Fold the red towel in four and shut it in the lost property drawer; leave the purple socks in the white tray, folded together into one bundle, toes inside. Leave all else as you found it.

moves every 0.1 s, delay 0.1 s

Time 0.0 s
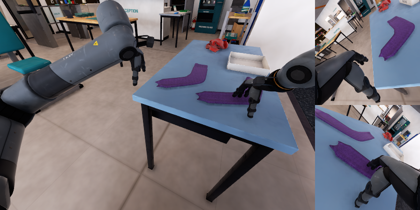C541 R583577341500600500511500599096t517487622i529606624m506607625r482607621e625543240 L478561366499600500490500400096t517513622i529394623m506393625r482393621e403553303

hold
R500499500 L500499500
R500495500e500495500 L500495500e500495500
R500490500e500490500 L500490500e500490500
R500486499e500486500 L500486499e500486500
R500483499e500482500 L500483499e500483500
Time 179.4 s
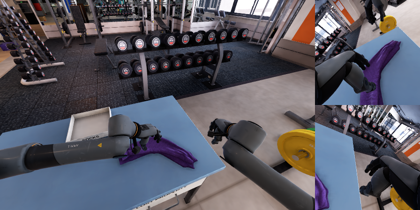C541 R566620334497599511524491597044t517516624i526577625m506577624r485577621e614595232 L491631329504600499419502441052t517488624i527419625m506419624r484419621e388576281

R517496503502498499500 L515500500501518500500
R516496504502498499500 L515500500501518500500
R517496504501498498500 L515500500500518500500
R517496504501498498500 L515500500500518501500
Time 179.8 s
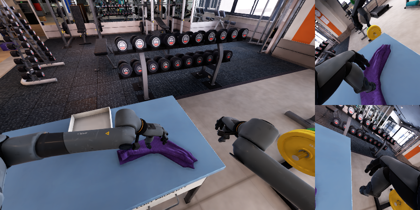C541 R573618335498599513521488597044t517516624i526577625m506577624r485577621e616592229 L498631329503600499406502465052t517488624i527419625m506419624r484419621e392574289

R517496504501497499500 L515499500501518501500
R516496503501497499500 L514500500501518500500
R516496503501498499500 L514500499500518500500
R517496503501498499500 L514500500500518500500
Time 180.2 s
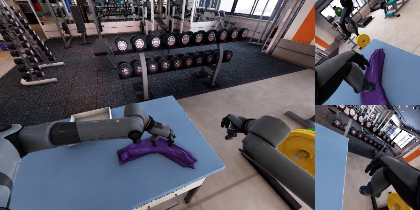C541 R580616337499599514516486598044t517516624i526577625m506577624r485577621e618589226 L504631329502600499400502492052t517488624i527419625m506419624r484419621e399573295

R517496504501498499500 L515500500501518500500
R517496504501498498500e505490496 L515500500501518501500
R517495504501498498500 L515500500501518501500
R516495503501498499500 L515500500500518500500
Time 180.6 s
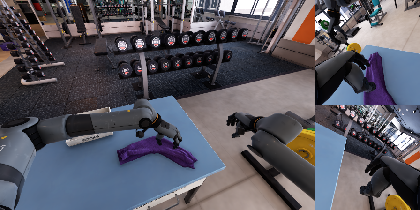C541 R588615338501599515513485598044t517516624i526577625m506577624r485577621e620585224 L511632329501600499402501519052t517488624i527419625m506419624r484419621e408573302

R515496503501498499500 L513500500500517500500
R510498502 L508499500501510500500
hold
L500500500500500500500
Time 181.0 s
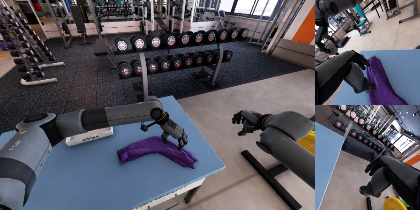C541 R593614339501599516511484598044t517516624i526577625m506577624r485577621e620583223 L515632329500600500407500537052t517488624i527419625m506419624r484419621e414574305

hold
hold
L500500500
hold
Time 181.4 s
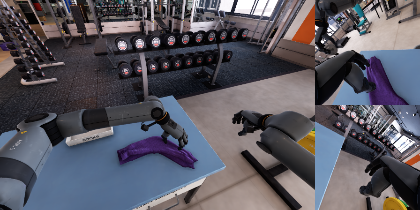C541 R593613339502599516511484598044t517516624i526577625m506577624r485577621e621583223 L515632329500600499407500537052t517488624i527419625m506419624r484419621e414574305

L499507499
L499519499e502505499
L500528499e503508498
L500530499
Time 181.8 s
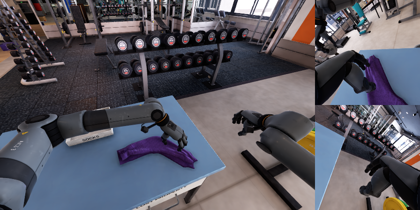C541 R593613340502599516511484598044t517516624i526577625m506577624r485577621e621583223 L515637329500600499407500537052t517488624i527419625m506419624r484419621e415576304

L499525499
L499516499
L500508500
L500503500
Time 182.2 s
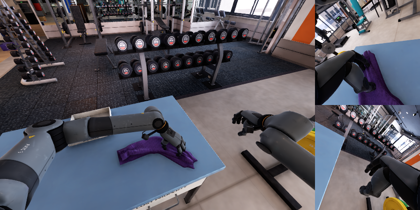C541 R593614340502599516511484598044t517516624i526577625m506577624r485577621e621583223 L515646329500600499407501537052t517488624i527419625m506419624r484419621e416580303

hold
hold
Lt500496500i500502500m500502501r500502500
Lt500493500i500505500m500505500r500505500
hold
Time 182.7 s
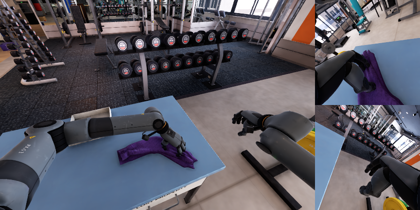C541 R593614340502599516511484598044t517516624i526577625m506577624r485577621e621584223 L515646329500600500407501537048t517485624i527421625m506421625r485421621e416580303

Lt500495500i500505500m500505500r500505500
Lt500496500i500505500m500505500r500505500
Lt500496500i500505500r500505500
Lt500496500i500505500m500505500r500505500
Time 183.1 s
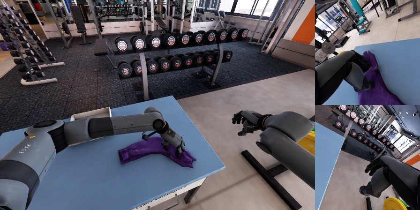C541 R593614340502599516511484598044t517516624i526577625m506577624r485577621e621584223 L515646329500600500407500537038t516481624i526426625m506427624r485427621e416580303

Lt500496500i500505500m500504500r500505500
Lt500495500i500505500m500504500r500505500
Lt500495500i500505500m500504500r500505500
Lt501494500i499505500m500504501r500505500
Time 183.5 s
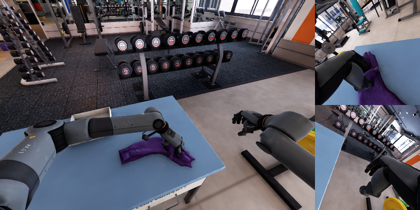C541 R593614340502599516511484598044t517516624i526577625m506577624r485577621e621583223 L515646329500600500407500537029t516477624i525432625m506432624r486433621e416580303

Lt501494500i499505500m500504501r500505500
Lt501494500i499506500m500505500r500505500
Lt500494500i499506500m500506500r500505500
Lt500494500i499506500m500506500r500505500
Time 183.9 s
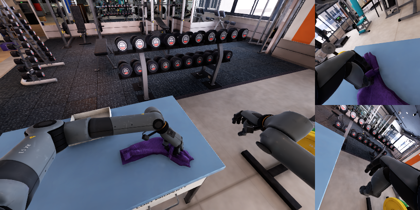C541 R593614340502599516511484598044t517516624i526577625m506577624r485577621e621583223 L515646329500600500407501537017t517472624i525438625m506438625r486439621e416580303

Lt500494500i499506500m500505500r500505500
Lt500493500i499507500m500506500r500506500
Lt500493499i499507499m500506499r501506500
Lt500492499i499508499m500506500r501506500
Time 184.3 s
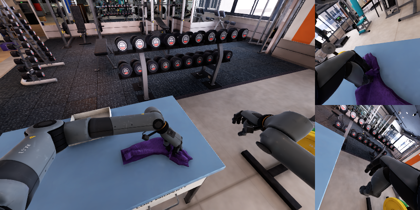C541 R593614340502599516511484598044t517516624i526577625m506577624r485577621e621584223 L515646329501600500407501537006t516467625i524444626m506444625r487446621e416580303

Lt500496499i499508499m500506500r501506500
Li500503499m500506500
Lt501494499i500503499
Lt502481494i499510496m500504497
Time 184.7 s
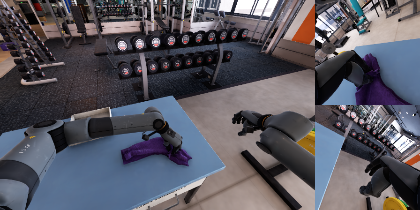C541 R593614340502599516511484598044t517516624i526577625m506577624r485577621e620584224 L515646329501600500407501537004t516468625i524447626m506448626r487452622e416580303

Lt504468488i498518493m500507495
Lt506458480i498525489m500511493
Lt506460480
Lt506460480
hold
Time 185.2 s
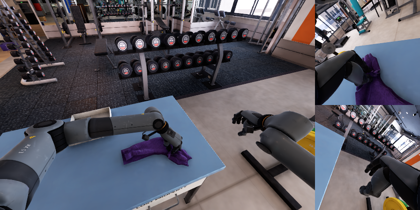C541 R593614340502599516511484598044t517516624i526577625m506577624r485577621e621583223 L515646329501600500407501537001t516466625i524448625m506447625r487452622e416580303

Lm500512494
Lt506459480
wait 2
L490482502500498500500
L481461504500496500500
L478451505500495500500i498524488m500513493r500501499
L477451503499495501500
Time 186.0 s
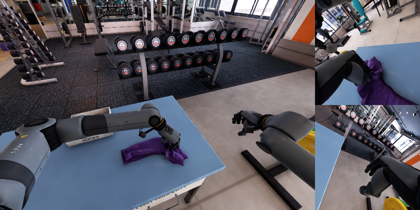C541 R593614339501599516511484598044t517516624i526577625m506577624r485577621e620583223 L510636330501600500406501534001t515465625i524449625m506447625r487452622e408573301

L478451504499495501500e477471494
L478451506500495500500
L475453508500495500500
L472456510500495500500
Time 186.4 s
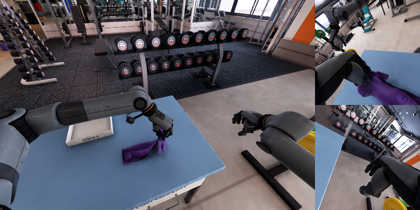C541 R593613340501599516511484598044t517516624i526577625m506577624r485577621e620583223 L500614332501600500403501526001t515465624i524448625m506447625r487452621e399562298

L469459514500493500500
L467463517501492499500
L464467520503492499500
Re500500500 L462471522503492499500e483481481
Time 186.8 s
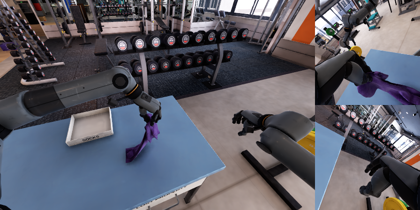C541 R593613340501599516511484598044t517516624i526577625m506577624r485577621e621583223 L486597339502600502401502515001t515465624i524448625m506447625r487452621e390554291

L461474525503492498500e486482483
L460476527503492498500
L460477527503491499500
L460477526504491499500
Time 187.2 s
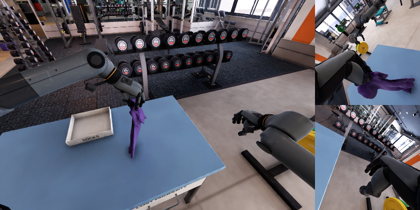C541 R593613340502599516511484598044t517516624i526577625m506577624r485577621e621583223 L469585350504600507400504503001t515465624i524448625m506447625r487452621e385547284

L461477526504492498500
L461477526503492498500
L460479526503491499500
L459481527504491499500e498493496
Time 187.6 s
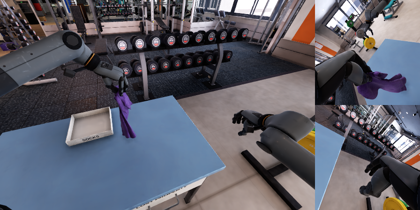C541 R593613340502599516511484598044t517516624i526577625m506577624r485577621e621583223 L452575361505599513401507490001t514465624i524448625m506447625r487452621e383544280

L458483527504491498500e499493498
L457485527503491498500e501495501
L456491526501492498500
L455496527501493498500
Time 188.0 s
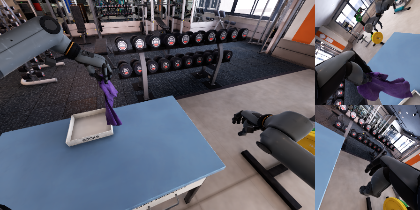C541 R593613340502599516511484598044t517516624i526577625m506577624r485577621e621583223 L433568373506598519403510477001t514465624i524448625m506447625r487452621e383543280

L454501527501492498500
L457502525501492498500
L474502515
L492500504
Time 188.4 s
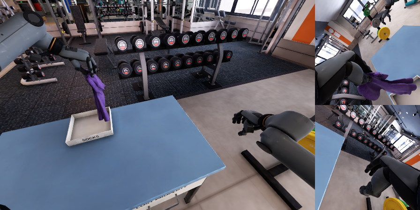C541 R593613339502599516511484598044t517516624i526577625m506577624r485577621e621583223 L414568384507598520407514467001t514465624i524448625m506447626r487452621e386545285

hold
hold
hold
hold
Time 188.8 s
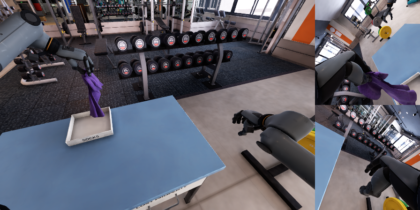C541 R593613340502599516511484598044t517516624i526577625m506577624r485577621e621583223 L414568384507598520407513467001t514465624i524448625m506447626r487452621e385545285

L500501501
L500501501
hold
hold
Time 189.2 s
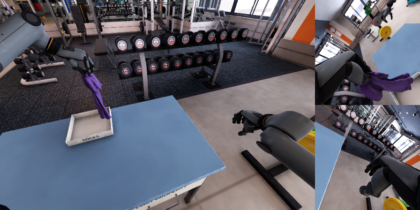C541 R593613340502599516511484598044t517516624i526577625m506577624r485577621e621583223 L414569385507598520407513467001t514465624i524448625m506447626r487452621e386545285

L500500500500500499500
hold
hold
hold
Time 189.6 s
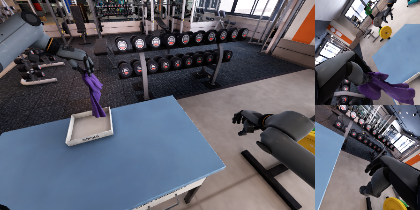C541 R593613340502599516511484598044t517516624i526577625m506577624r485577621e621583223 L414569385508598520407514467001t514465624i524448625m506447626r487452621e386545285

hold
hold
hold
hold
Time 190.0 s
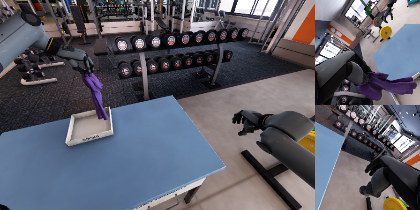C541 R593613340502599516511484598044t517516624i526577625m506577624r485577621e621583223 L414569385508598520407514467001t514465624i524448625m506447626r487452621e386545285

hold
hold
hold
hold
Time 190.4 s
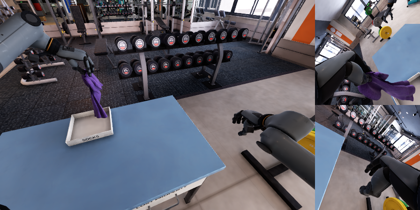C541 R593613340502599516511484598044t517516624i526577625m506577624r485577621e621583223 L414569385508598520407514467001t514465624i524448625m506447626r487452621e386545285

hold
hold
hold
hold
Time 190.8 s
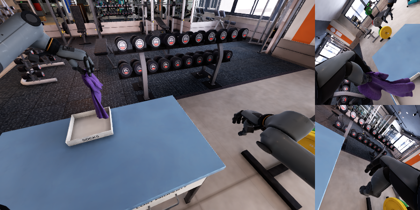C541 R593613340502599516511484598044t517516624i526577625m506577624r485577621e621583223 L414569385508598520407514467001t514465624i524448625m506447626r487452621e386545285

hold
hold
hold
hold
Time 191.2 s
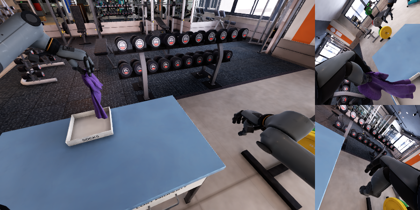C541 R593613340502599516511484598044t517516624i526577625m506577624r485577621e621583223 L414569385508598520407514467001t514465624i524448625m506447626r487452621e386545285

hold
hold
hold
hold
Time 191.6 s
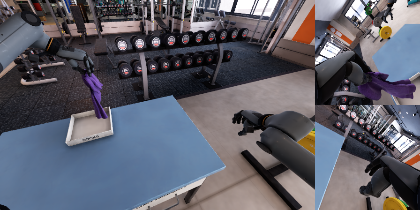C541 R593613340502599516511484598044t517516624i526577625m506577624r485577621e621583223 L414569385508598520407514467001t514465624i524448625m506447626r487452621e386545285

hold
hold
hold
hold
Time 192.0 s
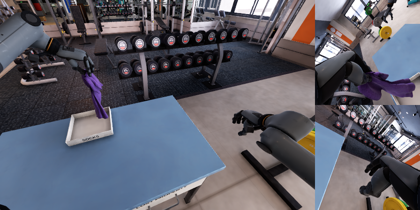C541 R593613340502599516511484598044t517516624i526577625m506577624r485577621e621583223 L414569385508598520407514467001t514465624i524448625m506447626r487452621e386545285

hold
hold
L500518499
L498535499
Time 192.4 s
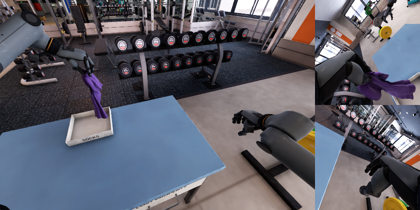C541 R593613340502599516511484598044t517516624i526577625m506577624r485577621e621583223 L414569385508598521407514467001t514465624i524448625m506447626r487452621e385546284

L491541497e494508491
Re500499499 L484537495
L476530491e492507490
L470525489500499501500e493508488
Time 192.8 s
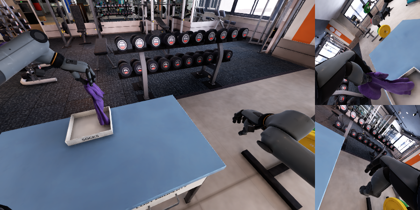C541 R593613339502599516511484598044t517516624i526577625m506577624r485577621e621583223 L409586383508598520407514467001t514465624i524448625m506447626r487452621e382549280

L467524488499499503500e494505491
L468522489499500504500e496502491
L469522489499500504500e496501493
L470524489498500504500
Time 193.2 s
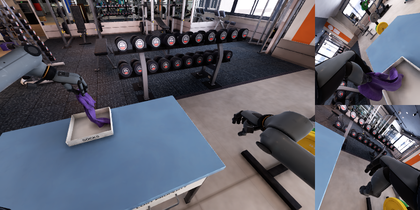C541 R593613339502599516511484598044t517516624i526577625m506577624r485577621e621583223 L395596378503598519406510467001t514465624i524448625m506447626r487452621e380551276

L470525489498500504500
L471527490499500504500
L471527490499500504500
L475527491498500503500
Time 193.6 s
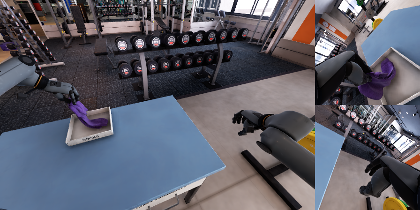C541 R593613340502599516511484598044t517516624i526577625m506577624r485577621e621583223 L382607373498598517406504466001t514465624i524449625m506447626r487452621e380553275

L490526494500503500500
L506527498501507496500
L516525501502508494500
L521523502502508494500
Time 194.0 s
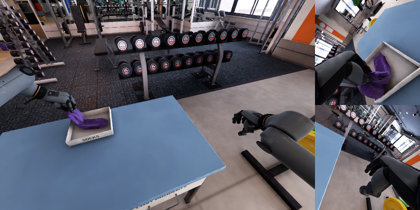C541 R593613340502599516511484598044t517516624i526577625m506577624r485577621e621583223 L379619371501598517404506473001t514465624i524449625m506447626r487452621e382560278

L523521502501507495500
L525520502501506496500e506511507
L525519501501505497500e505508506
L525518502501505497500
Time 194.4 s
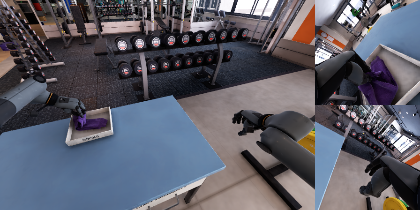C541 R593613340502599516511484598044t517516624i526577625m506577624r485577621e621583223 L390629372510598519402513483001t514465624i524448625m506447626r487452621e384565281

L526519502500505496500
L526520502500505496500
L525519502501505497500
L524517501501504497500
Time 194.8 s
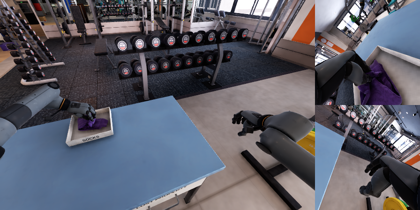C541 R593614340502599516511484598044t517516624i526577625m506577624r485577621e621583223 L400637373516597518402518490001t514465624i524448625m506447626r487452621e387570284

L515510501
L505503500500501499500
hold
hold
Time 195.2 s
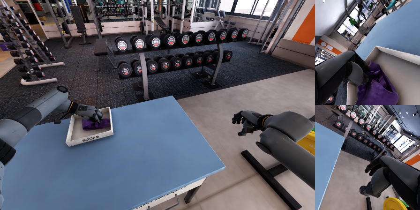C541 R593614340502599516511484598044t517516624i526577625m506577624r485577621e621583223 L406641373520596518402521494001t514465624i524448625m506447626r487452621e389573285

hold
hold
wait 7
L506498500
L512496499
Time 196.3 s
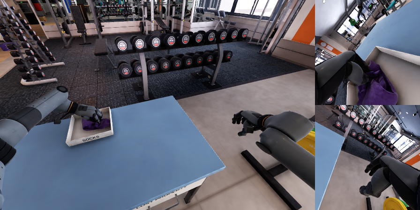C541 R593614340502599516511484598044t517516624i526577625m506577624r485577621e621583223 L407641373520596518402521494001t514465624i524448625m506447626r487452621e389573285

L515499499
L514502499
L508503499
L502501500
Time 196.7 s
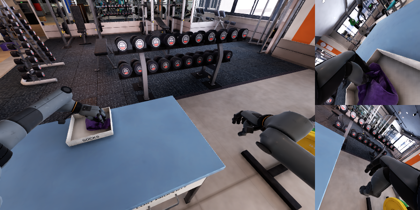C541 R593614340502599516511484598044t517516624i526577625m506577624r485577621e621583223 L413641373520596518402521494001t514465624i524448625m506447626r487452621e388574283

L500500500
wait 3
L500499500t507464483i498520490m500510494r500498500
L500497500t504484494i500503498m500498498r499488501
L500496500t503508499i502484500m500485499r498479501e498494500
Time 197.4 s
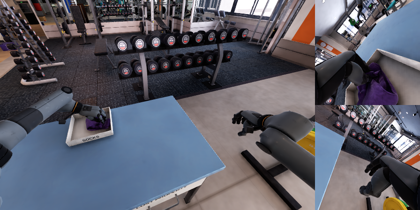C541 R593614340502599516511484598044t517516624i526577625m506577624r485577621e621583223 L413641373520596518402521494001t514464624i524448625m506446626r487450621e388573283

L500496500t503518500i502480500m500481500r498478500
L500496500t502521500i502481499m500482499
L500495500t501513500i501488499m500491500r499492499
L500490500t500504500i500496500
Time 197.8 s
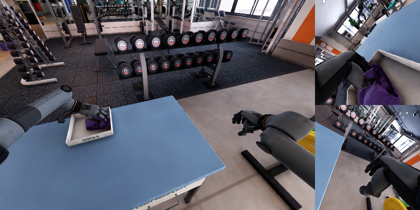C541 R593613340502599516511484598044t517516624i526577625m506577624r485577621e621583223 L413639373520596518403521494038t517480624i526427625m506426625r485427621e387571283

L499482500i500499500
L496469497
L491459494500499501500
L479462487500495501500
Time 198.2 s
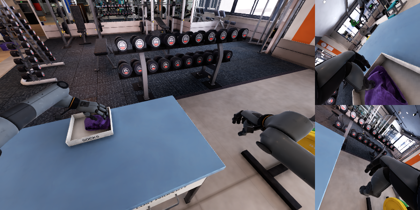C541 R593613339502599516511484598044t517516624i526577625m506577624r485577621e621583223 L411629372520596518402521493041t517482624i526425625m506424625r485425621e383565280

L469470481499490501500
L463477477499488501500e481469467
L462480477500488501500e486466468
L462481477499488501500
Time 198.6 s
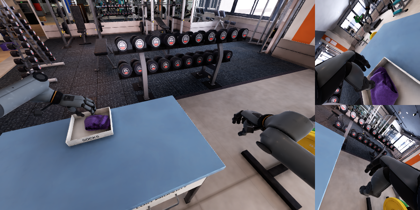C541 R593613340502599516511484598044t517516624i526577625m506577624r485577621e621583223 L398616364515597521404519479041t517482624i526425625m506424625r485425621e376552266

L465482479499489501500
L478489487500494501500
L492496495
hold
